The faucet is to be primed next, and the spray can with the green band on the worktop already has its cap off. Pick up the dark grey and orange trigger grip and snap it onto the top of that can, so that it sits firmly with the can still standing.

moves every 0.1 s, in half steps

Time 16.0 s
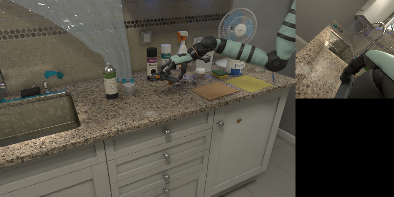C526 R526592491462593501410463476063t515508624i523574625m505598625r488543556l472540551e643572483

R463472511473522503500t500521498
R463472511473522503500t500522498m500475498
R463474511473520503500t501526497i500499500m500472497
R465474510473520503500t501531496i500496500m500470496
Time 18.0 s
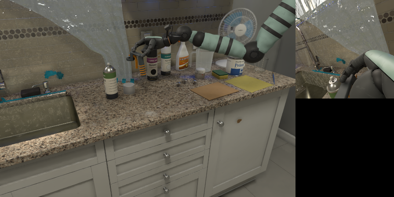C526 R486563506428553455440485578060t515509624i523570624m505598625r488543556l472540551e618563489

R483486512485512505500t501524497i501505501m500476498
R489492506491508503500t500519498i501506501m500477498
R495498504t500516499i501505501m500478499
R499498503498502501500m500479498
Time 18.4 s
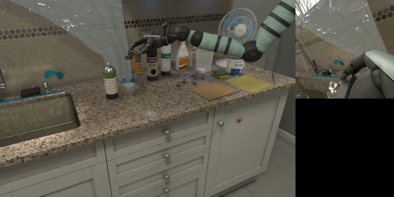C526 R484561507425549455444489582065t515507624i523576625m505597626r488543556l472540551e616562489

R501498502t501521498i500499500m500474497
Rt502533495i500493499m500470496
R497500499t502537493i499491498m500469495
R480498490501500497500
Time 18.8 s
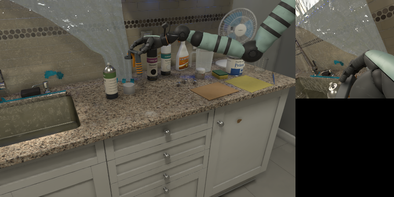C526 R483561507425549455444489582060t515507624i522569624m505597625r488543556l472540551e616562488

R459498480t502535494i500498500m500472496
R446496472t502530496i500502501m500473497
R444498473501502497500t501525497i501504501m500475498
R442498472t501519499i501507501m500478499
